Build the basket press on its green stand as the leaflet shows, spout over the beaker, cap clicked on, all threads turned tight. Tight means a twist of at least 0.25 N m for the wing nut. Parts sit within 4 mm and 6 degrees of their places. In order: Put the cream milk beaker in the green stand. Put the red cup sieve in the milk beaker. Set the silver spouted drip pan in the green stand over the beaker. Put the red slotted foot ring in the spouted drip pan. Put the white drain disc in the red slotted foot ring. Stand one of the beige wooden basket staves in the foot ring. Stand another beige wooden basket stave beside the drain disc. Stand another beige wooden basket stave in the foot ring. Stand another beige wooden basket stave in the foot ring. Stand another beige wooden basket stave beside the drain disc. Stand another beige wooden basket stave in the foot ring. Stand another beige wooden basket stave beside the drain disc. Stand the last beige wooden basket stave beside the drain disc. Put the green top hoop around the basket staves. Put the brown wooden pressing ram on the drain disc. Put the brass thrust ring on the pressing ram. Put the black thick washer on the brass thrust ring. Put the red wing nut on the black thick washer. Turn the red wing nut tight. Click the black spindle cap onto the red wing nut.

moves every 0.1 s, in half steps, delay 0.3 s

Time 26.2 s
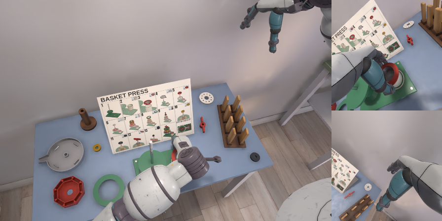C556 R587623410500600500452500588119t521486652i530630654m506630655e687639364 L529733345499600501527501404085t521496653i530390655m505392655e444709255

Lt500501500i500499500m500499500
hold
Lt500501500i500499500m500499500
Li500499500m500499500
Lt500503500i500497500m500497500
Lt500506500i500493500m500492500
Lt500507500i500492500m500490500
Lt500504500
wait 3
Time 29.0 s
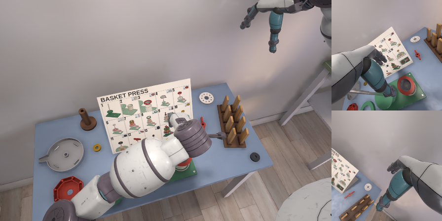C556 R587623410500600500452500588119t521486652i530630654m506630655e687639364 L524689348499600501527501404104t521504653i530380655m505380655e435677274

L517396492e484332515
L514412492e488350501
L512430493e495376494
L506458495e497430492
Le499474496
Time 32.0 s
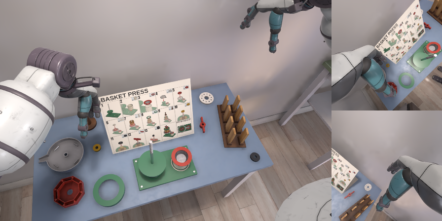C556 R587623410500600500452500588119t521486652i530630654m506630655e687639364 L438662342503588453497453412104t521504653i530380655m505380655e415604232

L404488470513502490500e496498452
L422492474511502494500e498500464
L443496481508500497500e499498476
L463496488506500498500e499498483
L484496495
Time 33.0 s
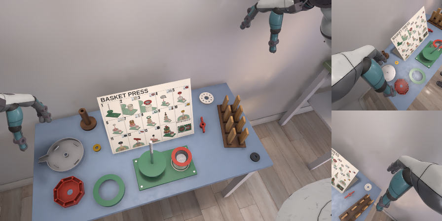C556 R587623410500600500452500588119t521486652i530630654m506630655e687639364 L405658333513593466490467406104t521504653i530380655m505380655e414603216

L491548522t500492500i500507500m500507500
L488576534t500489500i500510500m500510500
L486590544t500489500i500510500m500511500e498522544
L482598549t500489500i500511500m500511500e500524553
L483596551t500489500i500511500m500511500e501528557
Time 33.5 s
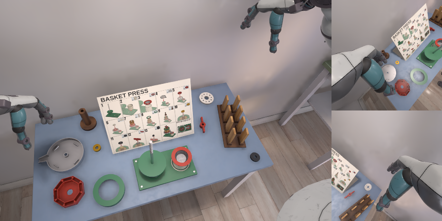C556 R587623410500600500452500588119t521486652i530630654m506630655e687639364 L404667337512593466490467406089t521496653i530387655m505386655e413606221

L483598551t500489500i500511500m500511500e502534559
L484598552t500490500i500511500m500511500e505538562
L484600552t500491500i500511500m500511500e506542564
L484600552t500491500i500511500m500511500e510546566
L484594555t500491500i500511500m500511500e513550566
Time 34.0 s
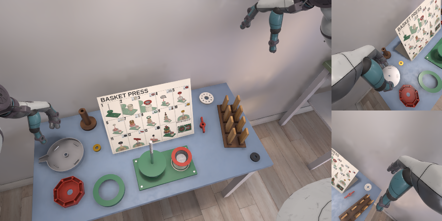C556 R587623410500600500452500588119t521486652i530630654m506630655e687639364 L400692350513593465489467406055t521480653i530404655m505404655e414614237

L486602551t500491500i500511500m500511500e515560569
L486600551t500491500i500505500m500505500e521558570
L488600550t500492500i500505500m500505500e525562569
L489598548t501496499i500505499m500503499e529566568
L492598542t500501500i500502500m500502500e531570564
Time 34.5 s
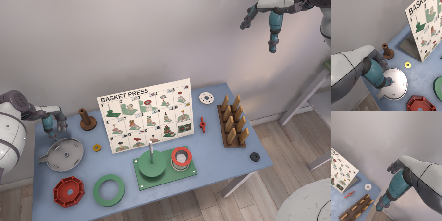C556 R587623410500600500452500588119t521486652i530630654m506630655e687639364 L396719363513593465489466406026t521467653i530420655m505420655e418628256

L494582535t500499500i500501500m500501500e530560553
L494564525t500495499i500503499m500502499e526548541
L497534512t501485496i500510497m501505498
L501512504t500499500i500499500m501500500
Lt500499500i500500501m500501500
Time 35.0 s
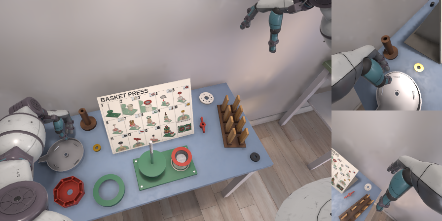C556 R587623411500600500452500588119t521486652i530630654m506630655e687639364 L394741373513593465489467406018t521462653i530424654m505423654e426645272

Lt499507502i500494502m500498501
L500502500
L500520500t500503501
L500538500
L499542498
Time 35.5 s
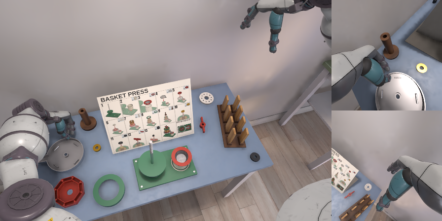C556 R587623410500600500452500588119t521486652i530630654m506630655e687639364 L394743374512593466489467406015t521459652i530424655m506424654e426646273

L500534500501500502500
L500518500
hold
hold
Lm499499501
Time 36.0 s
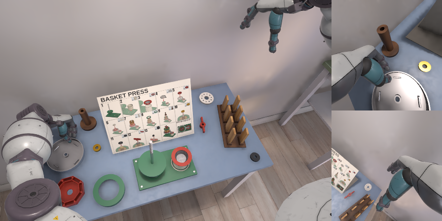C556 R587623410500600500452500588119t521486652i530630654m506630655e687639364 L394751374512593466489467406016t521461653i530424655m506424654e428651274

Lm499498501
hold
Lt500497500i500504500m500502501
Lt500496500i500505500m500504501
Lt500496500i500506500m500504500
Lt500496500i500506500m500505500
Lt500496500i500506500m500505500
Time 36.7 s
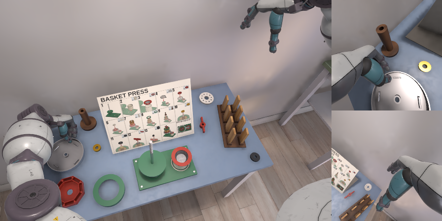C556 R587623410500600500452500588119t521486652i530630654m506630655e687639364 L394751374512593466490468406012t521459653i530426655m506426655e428651274

Lt500496500i500506500m500505500
Lt500496500m500505500
Lt500496499i500504499m500502499
Lt502485495i500510495m501505497
Lt503475490i499516492m501508495
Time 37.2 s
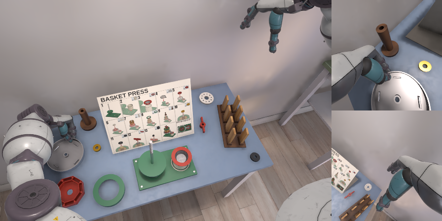C556 R587623410500600500452500588119t521486652i530630654m506630655e687639364 L394751374512593466489467406000t521454654i530434655m505433655e428651274

Lt503473488i499518491m501509495
Lt503473488i499518492m501510495
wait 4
L500494500
L502486499499502498500
L504480495499510498500
L507482492498522501500
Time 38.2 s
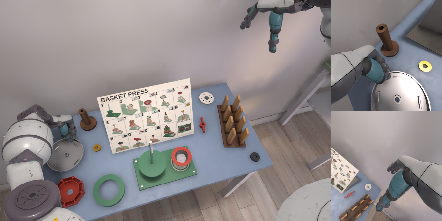C556 R587623410500600500452500588119t521486652i530630654m506630655e687639364 L394751374512594467489468406000t521452652i529436654m507434654e427651274

L512484486498534501500e502488503
L519478478498548501500e498486501
L524470472498556501500e493484498
L527464469497562500500e496482498
L530462467497564500500e495474496
